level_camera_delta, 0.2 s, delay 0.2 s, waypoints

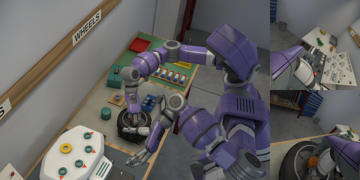R 82 1180 1003, 1 100 0, 19 0 -98, 31, tips 14 23 124, 24 68 126, 7 69 126, -10 42 56. L 37 900 640, -87 49 3, -13 -28 95, 96, tips 15 12 123, 21 -106 124, 4 -106 125, -13 -107 122. Base. Camera 2149, 5 70 71, 100 -7 0

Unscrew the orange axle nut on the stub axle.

R499500501500587501507t501498500i500505500m500505499r500498506 L500500500500500500500 B500500500
